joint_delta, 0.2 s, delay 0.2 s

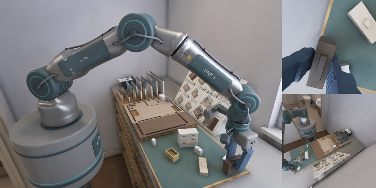R joints 19 60 69 0 50 -33, 682 -230 66, 0 0 -100, -24 97 0, 25. Torso joints 233. Base. Camera 345 -672 562, 6 91 -41, 99 -9 -7

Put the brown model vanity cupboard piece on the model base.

R474424555501522455491
